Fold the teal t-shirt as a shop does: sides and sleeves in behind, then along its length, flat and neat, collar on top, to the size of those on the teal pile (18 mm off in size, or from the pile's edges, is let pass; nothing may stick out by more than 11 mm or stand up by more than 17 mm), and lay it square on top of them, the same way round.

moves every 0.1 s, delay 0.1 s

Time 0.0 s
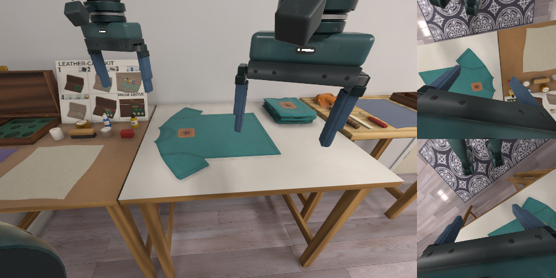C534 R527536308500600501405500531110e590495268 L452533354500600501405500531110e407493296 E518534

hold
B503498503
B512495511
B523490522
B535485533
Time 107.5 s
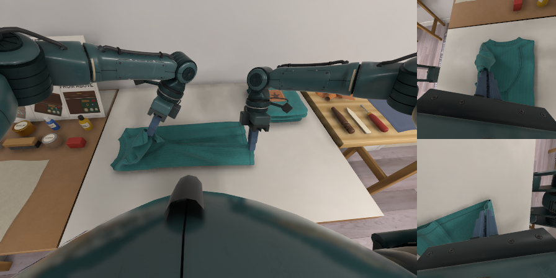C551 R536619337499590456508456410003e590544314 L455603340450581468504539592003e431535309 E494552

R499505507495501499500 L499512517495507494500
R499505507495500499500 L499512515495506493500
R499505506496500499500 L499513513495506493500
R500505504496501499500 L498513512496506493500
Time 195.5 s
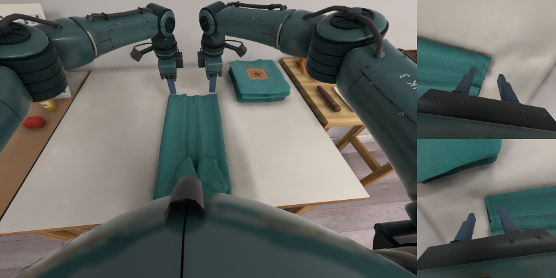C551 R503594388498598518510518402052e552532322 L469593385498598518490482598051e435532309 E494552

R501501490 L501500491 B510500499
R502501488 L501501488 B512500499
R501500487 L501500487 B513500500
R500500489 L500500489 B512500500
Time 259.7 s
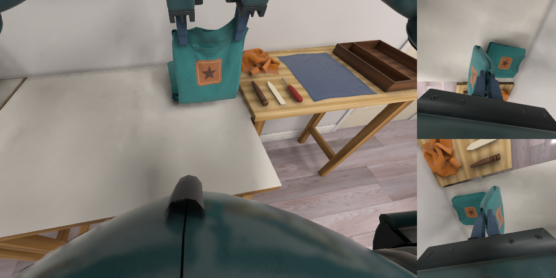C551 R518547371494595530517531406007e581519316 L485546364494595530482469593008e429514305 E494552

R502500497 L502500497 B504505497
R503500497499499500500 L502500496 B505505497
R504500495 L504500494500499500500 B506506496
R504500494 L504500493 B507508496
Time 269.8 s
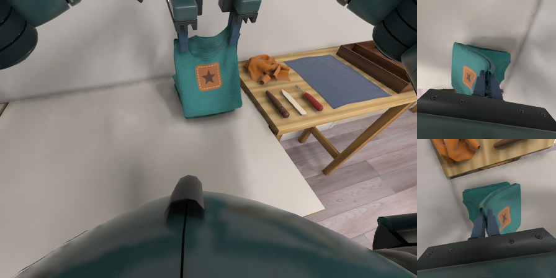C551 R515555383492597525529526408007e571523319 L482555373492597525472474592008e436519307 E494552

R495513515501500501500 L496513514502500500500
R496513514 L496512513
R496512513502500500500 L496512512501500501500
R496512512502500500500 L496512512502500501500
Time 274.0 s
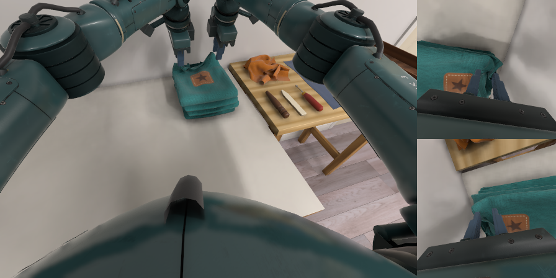C551 R508575407489593534528536411030e548532321 L475574396489593534472464589030e450530309 E494552

R499498503502500500511 L500498503502500500511
R499497504502501500500 L499497504502500501500
R499497504503500501514 L499497504503500501515
R498497504503500501500 L499497504503500501500
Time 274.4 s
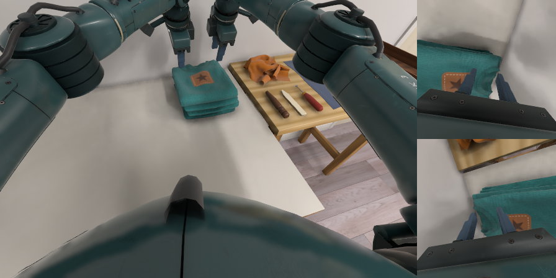C551 R508574408489592536527538412049e548532321 L475573397489592536473462588048e450530309 E494552

R499497505503500501514 L498497505503500501515
R498496505503500501500 L498496505503500501500
R499496505503500501510 L498496505503500501509
R499497504503500501500 L499497504503500501500
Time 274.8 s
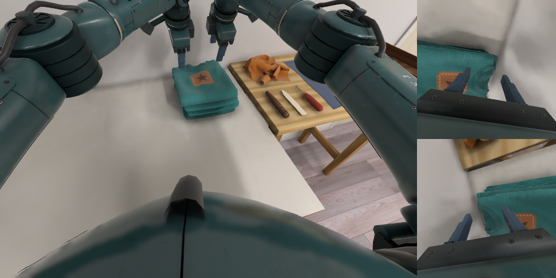C551 R507573410488590541527543413072e548532321 L475572399487590541473457586072e449530309 E494552

R499498503 L499498503
R500499502501500500500 L499499502501500500500
hold
L500500500
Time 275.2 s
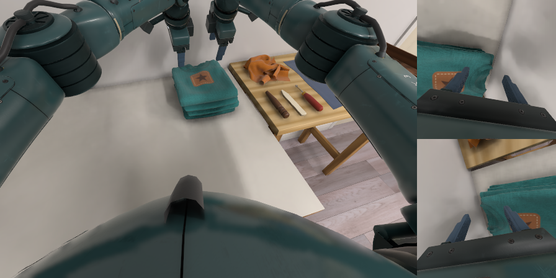C551 R507572411487589543526545415075e549532321 L474571400487589543474455585075e449530309 E494552

hold
R500501500500500500485 L500500500500500500485
R499503501501500501500 L499503501502500500500
R499507502503500501471 L499507502503500501471
R499509504503500501500 L498509502503500501500
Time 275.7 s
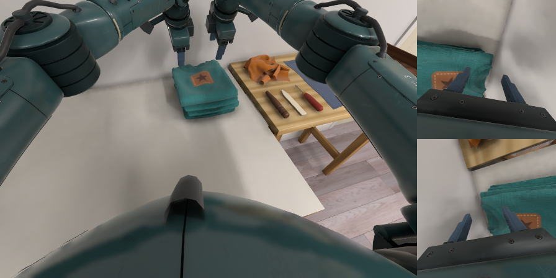C551 R507573412486589544526546415060e550533321 L474572401486588545474453584060e447530310 E494552

R500509504503500501474 L499509501503500501474
R499508504503500501500 L498509501503500501500
R499508504503500501477 L499508502503501501477e493502500
R499508504503500501500 L499508503503500501500e495501499
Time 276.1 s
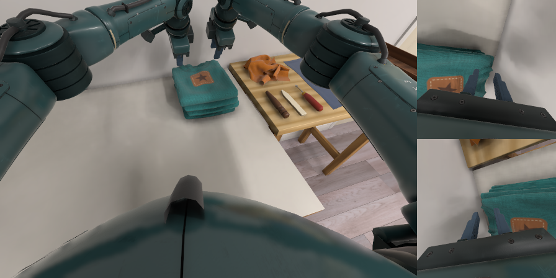C551 R507576413485587548526550417030e552535322 L473575401485586548474450582030e444532310 E494552

R499509503503500501479 L498508502503500501479e495501500
R499509504503500501500 L498509502503500501500
R500509504503500501500e504503501 L498508502503500501500
R499506503 L499507501
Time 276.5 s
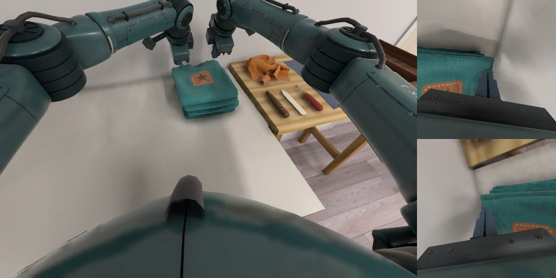C551 R506580415484584552525555420000e554538322 L473579402484583553475445580000e441533310 E494552

R500506501 L500506500
R500507500 L500507500
R500507500 L500508500
R500508500 L500508500
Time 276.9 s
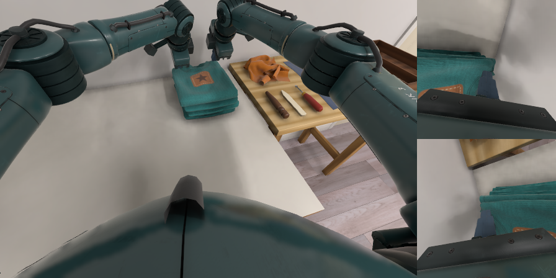C551 R506584415483583553525556421000e554540322 L473583402484583553476444579000e441535310 E494552

R500509500 L500509500
R500509500 L500509500
R500508500 L500508500
R500507500 L500507500
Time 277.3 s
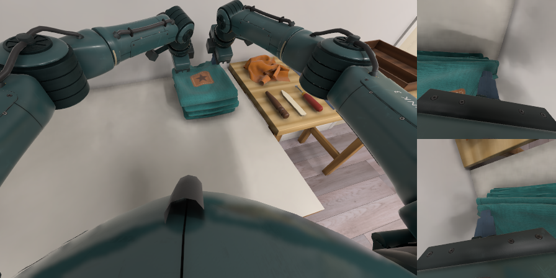C551 R506588415484583553525556421000e554542322 L472587403483583553476444579000e441537310 E494552

R500506500 L500506500
R500504500
L500501500
hold
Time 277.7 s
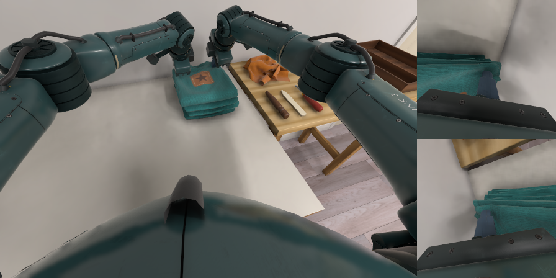C551 R506590415484583553525556421000e554543322 L472589403483583553476444579000e441538310 E494552

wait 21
R499500501 L500500501
R499501502501500500500 L499501503501500500500
R499501503 L499501503
R500501503501501500500 L499501503
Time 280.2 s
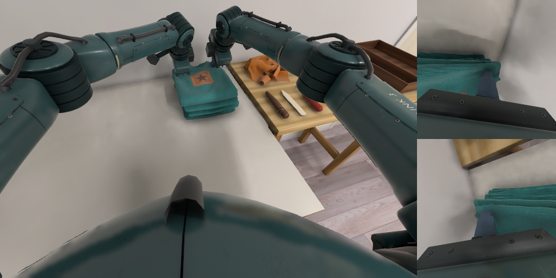C551 R506590416484583554525556421000e553543322 L472589403483582554476443579000e442538310 E494552

R499501503 L499501504501500500500
R499501503501500501500 L499501503
L499500502
L500500501
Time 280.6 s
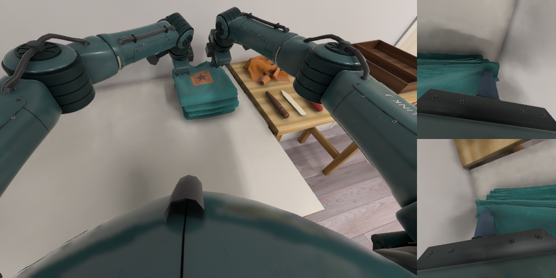C551 R506590417483582555524557422000e552543322 L472589405483582555476443578000e443538310 E494552

hold
R500501501
hold
hold
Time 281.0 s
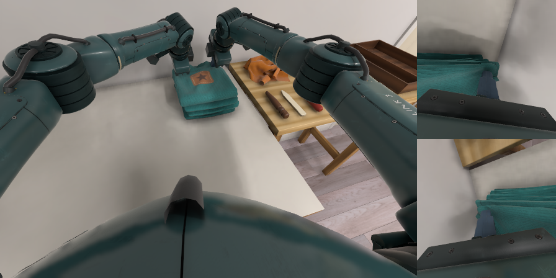C551 R506590417483582555524557422000e552543321 L472589405483582555476443578000e443538310 E494552

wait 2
L500502500
R500500500 L500503500
L500504500
L500505501
hold
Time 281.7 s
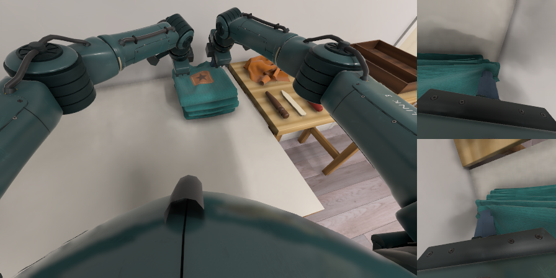C551 R506590417483582555524557422000e552543322 L472590405483582555476443578000e443539310 E494552

L499504502
L499504503
L499504504
L498504504
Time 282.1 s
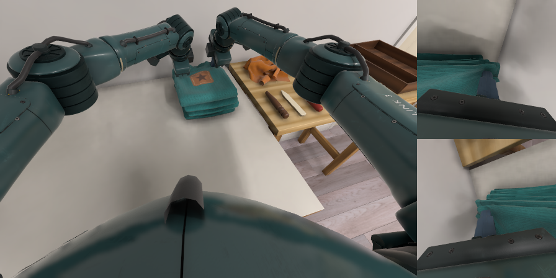C551 R506590417483582555524558422000e552543322 L472590405483582555476443578000e444539310 E494552

L498504504
hold
hold
hold
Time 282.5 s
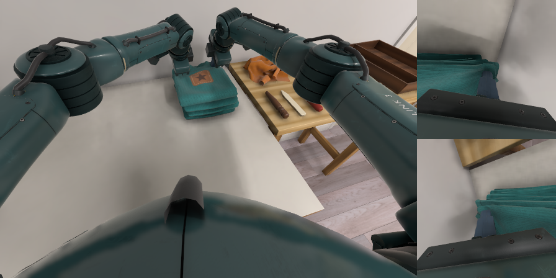C551 R506590417483582555524558422000e552543322 L471590406484582555476443578000e445540310 E494552

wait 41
R500502501
R500504501
R500505501
R500504501
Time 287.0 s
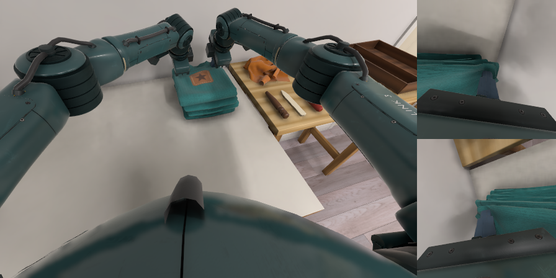C551 R506591417483582555524558422000e551544322 L471590406484582555476443578000e445540310 E494552

R500503500
R500502500 L499503501
R501496500499500499500 L500497500499500500500
R501490499498500499500 L500491499
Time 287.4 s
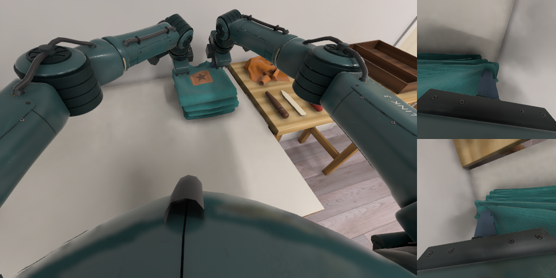C551 R506591417483582555524557422000e551543322 L471590406484582555476443578000e445539310 E494552

R501485498 L500487498499500500500
R500484497499500500500 L500484498498500500500
R501485498498500500500 L501484498498500499500
R501486497498500499500 L502486497498500499500
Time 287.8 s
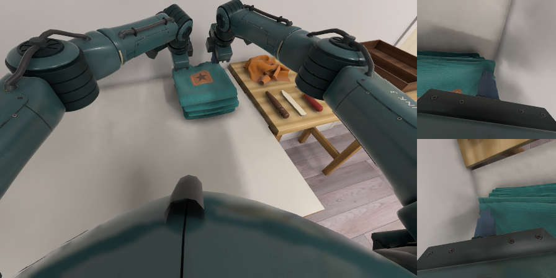C551 R506585416484583553524555420000e552540322 L471584405484583553476445580000e445536310 E494552

R503491492497500498500 L502491492497500499500
R505497486495500498500 L504497486495500499500
R507500481493500498500 L505500481493500498500
R508500477491500498500 L506500477491500497500
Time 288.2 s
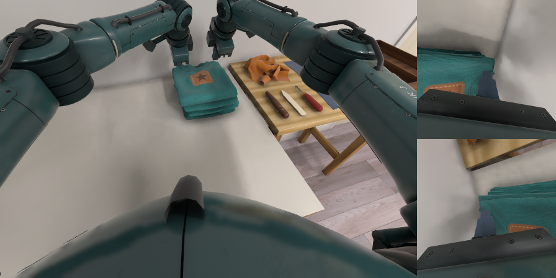C551 R507582412486587548525550417000e556538322 L473581401485587548475450583000e442534310 E494552

R509500474490500497500 L507500474490500497500
R509500472490499497500 L507500473490500497500
R509500471489499497500e515492499 L508500471489499497500e492494499
R510500470489500496500 L508500470489499497500
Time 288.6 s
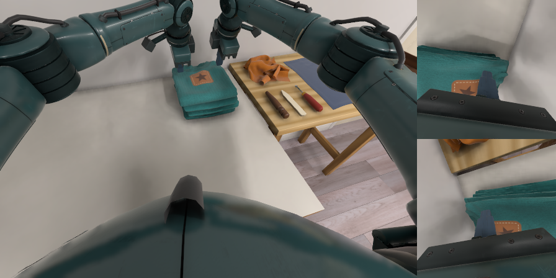C551 R511582400489593535527537411000e564536322 L476580389490593535473464589000e437532309 E494552

R511500469488500496500 L509500469489500497500
R510501470488500497500 L508500470488500496500
R510500471489500497500 L508501471488500496500
R510501472489500496500 L508500472489500497500
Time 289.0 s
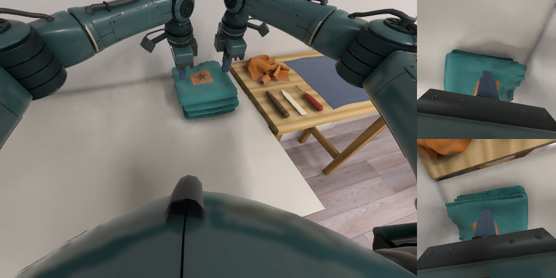C551 R515581389493598521529522407000e568535321 L480580378494598521471478593000e434531309 E494552

R508500474490500497500 L508500474490500497500
R508500476491500497500 L507501476491500497500
R507500479492500497500 L506501479492500498500e496499499
R505501483493500498500 L505501483494500498500
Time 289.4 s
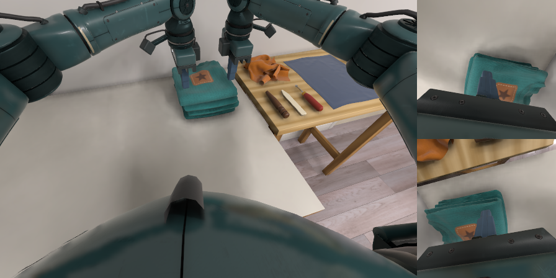C551 R519581376499600505529505404000e573535320 L483580365499600504471495595000e432532309 E494552

R503504491 L503503491496500499500
R501508497 L500507497
R500510500 L500510500
R500511500e501503500 L500512500
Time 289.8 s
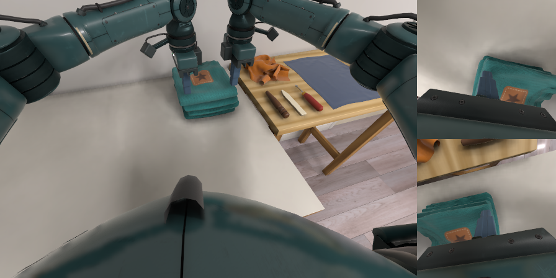C551 R520583373500600500529500404000e574536320 L484582362500600500471500596000e431534309 E494552

R500512500e501503500 L500512500
R500512500e500504500 L500512500
R500511500e499504501 L500511500
R500508501 L500508500
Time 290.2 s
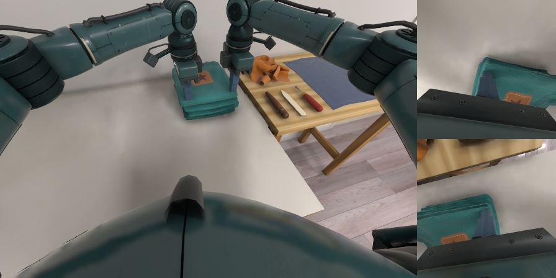C551 R520589373500600500529500404000e574538320 L484588362500600500471500596000e431536309 E494552

R500505500 L500505500
hold
hold
hold
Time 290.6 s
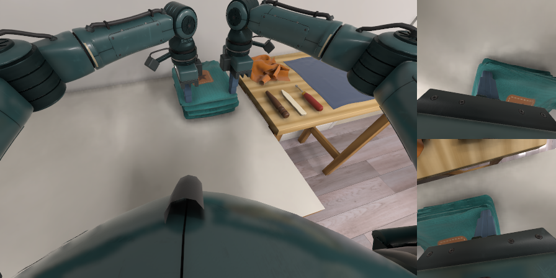C551 R520590373500600500529500404000e574538320 L484589362500600500471500596000e431537309 E494552

hold
R500502501 L500502500
R500504501 L500504500
R500505500 L500505500
R500504500 L500505500
R500503500
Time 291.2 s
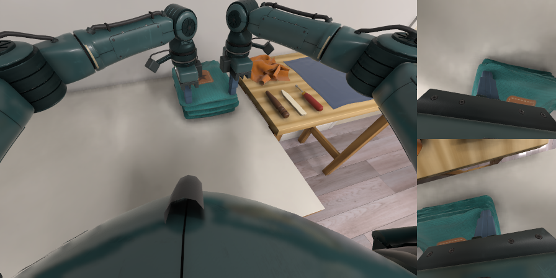C551 R520591373500600500529500404000e574539320 L484590362500600500471500596000e431538309 E494552

hold
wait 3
R501501500
R502501500 L501503499
R502502500 L502503498
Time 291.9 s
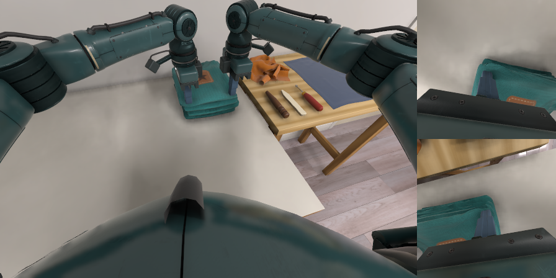C551 R520592373500600500529500404000e574539320 L484590362500600500471500596000e431538309 E494552

R502502499 L503503497
R503502499 L503503496
R503502499 L504503496
R503502499 L504503496
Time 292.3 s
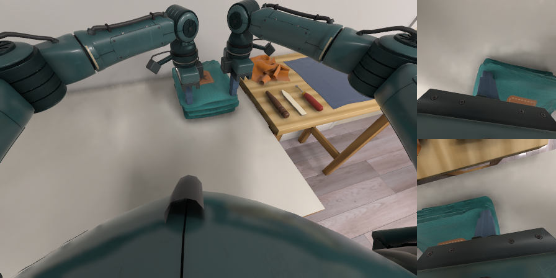C551 R521592373500600500529501404000e575539320 L485590361500600500470500596000e431538309 E494552

R503502498 L504503496
L503503497
R502502499 L502503497
hold
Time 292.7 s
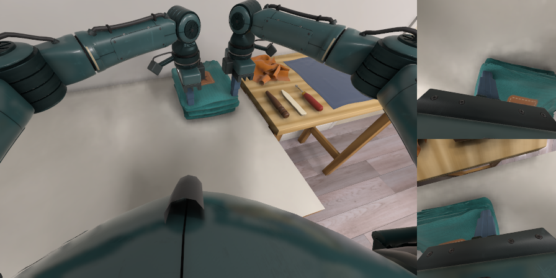C551 R522592372500600501529501404000e577539320 L486590360500600500470500595000e431538309 E494552

hold
L501503499
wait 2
L501503500
R500501501 L500503501
L500503502
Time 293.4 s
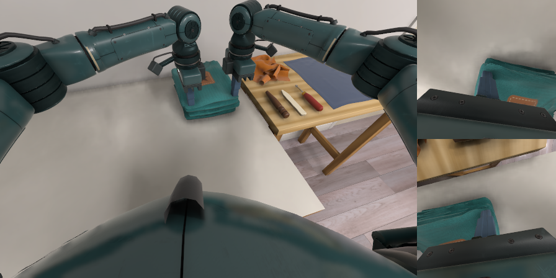C551 R522592372500600501529501404000e576539320 L486590360500600500470500596000e431538309 E494552

R500502502 L499503504
R500502502 L499503505
R499502502 L498503505
R499501503 L498503506
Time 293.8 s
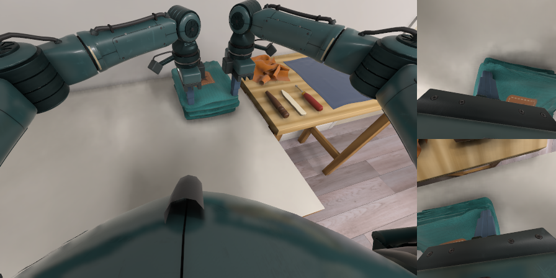C551 R522592373500600500529500404000e576539320 L486590361500600500471500596000e432538309 E494552

R499501503 L498503506
L498502505
R499502502 L498502504
L498503503
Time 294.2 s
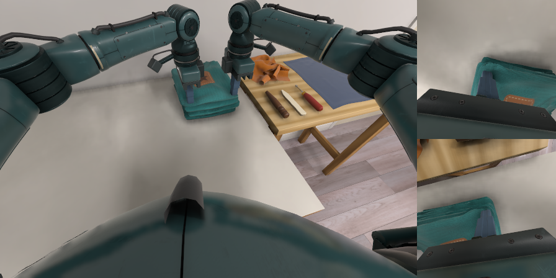C551 R522592373500600500529500404000e575539320 L486590362500600499471501596000e433538309 E494552

hold
hold
R500496501 L499497502502500500500
R500491501501500500500 L499492502502500501500
R500488501503500501500 L499489502502500501500
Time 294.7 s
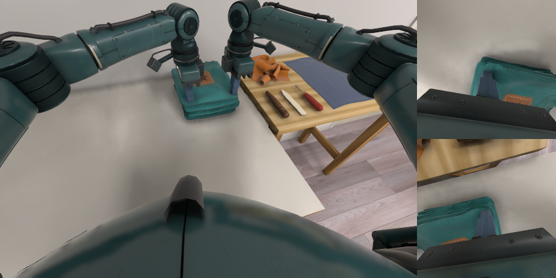C551 R522590373500600501529501404000e575538320 L485589363500600501471499596000e432537309 E494552

R500487500504500501510 L500488500503500501510
R499491498506500502509 L501491499506500502509
R498496497509500503516 L502495498510500503515
R499499497511500504500 L502498497511500503500e488492497
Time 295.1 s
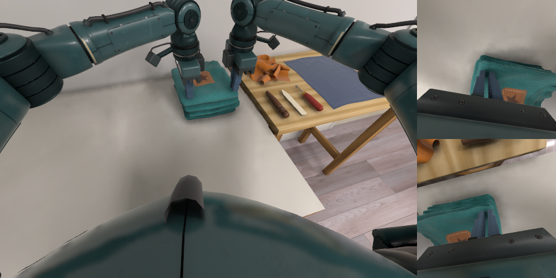C551 R521586373497599510529511405009e580537318 L486585362497599510471489595009e430535309 E494552

R499499497511500504514 L502499496511500503514
R499499497511500503500 L502498496511500503500
R499499497511500503508 L503498497511500503508
R499499497511500504500e517499492 L502498497510500503500
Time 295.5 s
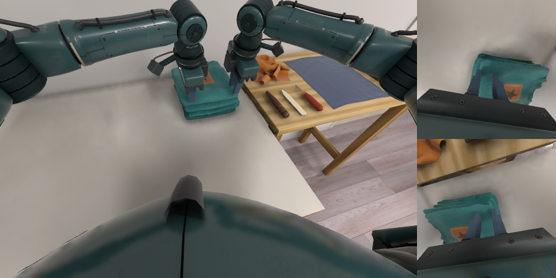C551 R521586372492596525528526408028e586538316 L487584361493597525471474592027e427532308 E494552

R499498497511500504508 L503498497510500503508
R499498497512500503500 L503498496511500504500
R499499497511500503500 L502499496510500504500
R500503498506500502500 L501503498506500502500
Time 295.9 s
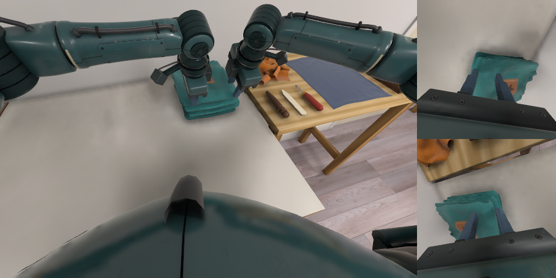C551 R520585370487589543526545415040e595539312 L488583359487590542473456586039e426530308 E494552

R500507500502500501500 L500507500
R500511501 L500510500
R500512500 L500512500
R500512500 L501512500
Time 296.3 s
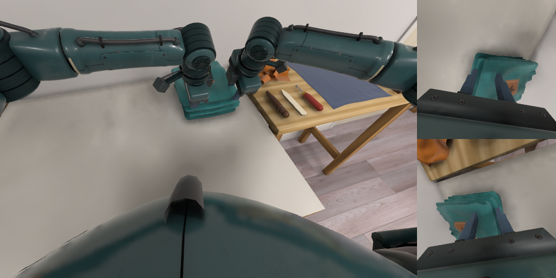C551 R520588370486588545526547416040e595540312 L488587359487589543474455585039e426531308 E494552

R500512500 L500512500
R500511500 L500511500
R500508500500500500494 L500509500500500500495
R500504501 L500504501
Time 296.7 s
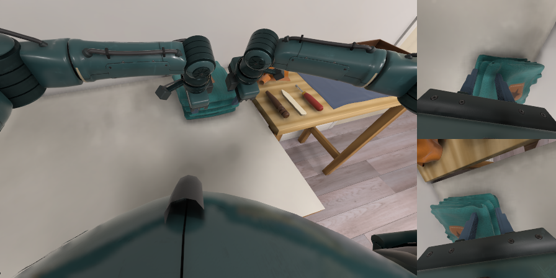C551 R520593370486588545526547416036e595543312 L488592359487589543473455585035e426535308 E494552

R500501502500500500493 L499501502500500500494
R499500502 L499500502
R499500502499500500494 L499499503500500500494
R500500503 L499499503
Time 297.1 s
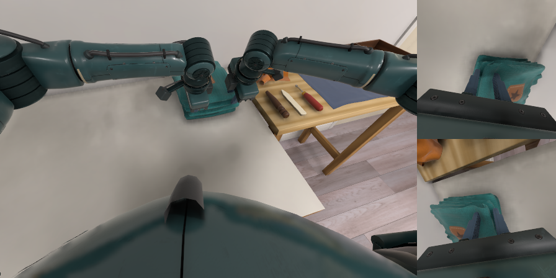C551 R520593371486588545526547416024e595543312 L488591360487589544474454585024e426535308 E494552

R500500503500500500495 L499500503500500500495
R499499503 L499500503
R499500502500500500494 L499500503500500500494
R499499503 L499500503
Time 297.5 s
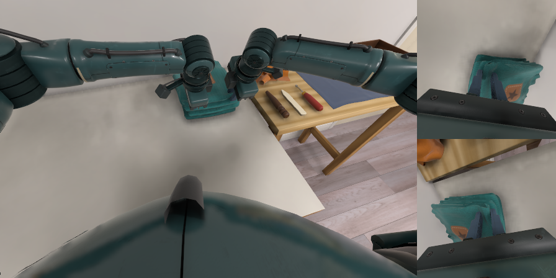C551 R520592372486588545526547416016e594543312 L487591361487589544474454585016e426534308 E494552

R499500503499500499493 L499501503499500500493
R499500503499500499493 L499501503499500500493
R499501503500500500500 L499501503499500500495
L499501502e501495500
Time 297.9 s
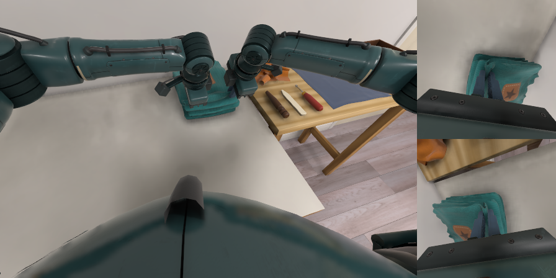C551 R519591373486588545526547416008e593542313 L487590362487589544474454585007e426534308 E494552

R500502502 L499502501e501496500
R500502501
R500501501 L499503501
hold
hold
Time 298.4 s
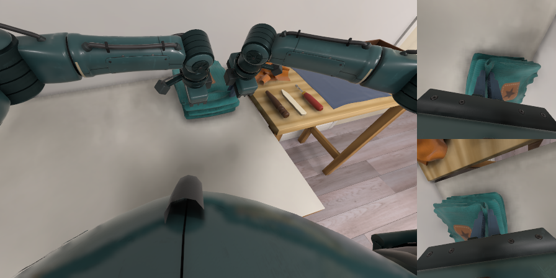C551 R519591374486588545526547416008e593542313 L487589363487589544474455585007e426533308 E494552

hold
R500500501 L498501500
R500498500 L499499500
R500496500 L499498499
R500496500 L500498499
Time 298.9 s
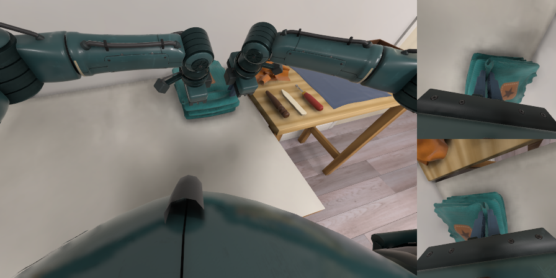C551 R519590373486588545526547416008e594542313 L487588362487589543474455585007e426532308 E494552

R501497499 L501498498500500500500
L502499497
R502500498 L502500496
R502500498 L502500496
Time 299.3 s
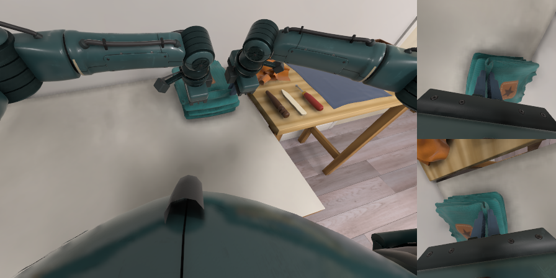C551 R520589373486588545526547416007e594541312 L487588361487589544474455585006e426532308 E494552

R502500498 L503500495
R502500497 L503500495
R502501497 L502500496
R502501498 L502500497
